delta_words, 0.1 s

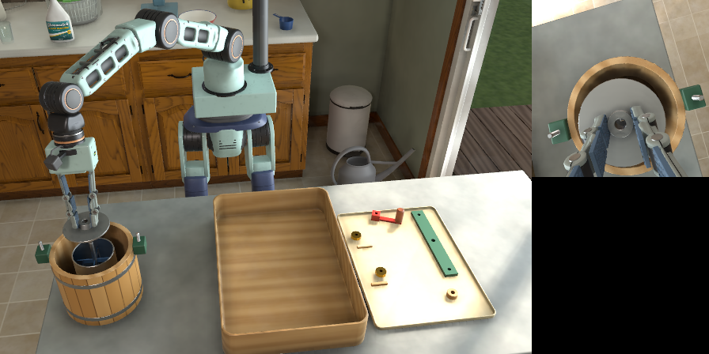R -414 824 918, 4 96 -26, -99 1 -13, 28. Base. Camera 1092, 0 61 79, 100 0 0

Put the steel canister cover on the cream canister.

R right 1 down 14 near 1 close 28 B500500500
